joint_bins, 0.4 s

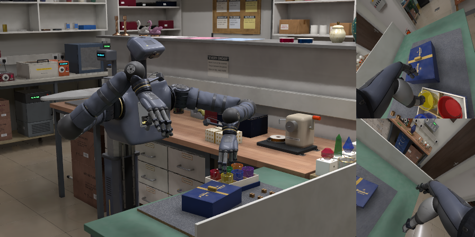R joints 84 55 -45 103 69 -102 36, 548 -307 356, 0 0 -100, 100 0 0, 96, tips 15 -12 123, 21 106 124, 4 106 125, -13 107 122, -28 104 102. L joints 76 43 -79 110 73 -59 14, 511 69 130, 0 0 -100, -59 81 0, 59, tips 15 -9 124, 24 -83 125, 6 -83 126, -10 -41 61, -21 -39 55. Torso joints 699. Base. Camera 1796 -1343 737, -73 66 -21, 67 74 -1

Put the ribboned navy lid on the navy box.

128 128 128 129 128 128 128 255 128 128 128 128 128 128 128 128 128 128 128 128 128 128 128 132 77 132 68 166 123 54 156 128 128 128 128 128 128 128 128 128 128 128 130 128 128 130 128 128 128 128
